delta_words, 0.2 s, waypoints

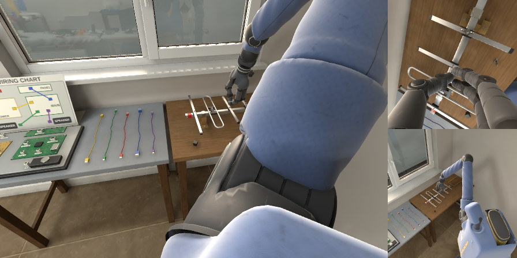R 197 498 829, -12 97 21, 49 25 -84, 0, tips 0 -8 175, 15 8 177, -15 9 177. Base. Head -63 40. Camera 653, 0 64 76, 100 0 0

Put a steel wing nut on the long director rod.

R down 2 tipaway 0t500508497i500492497m500494498 B500500500
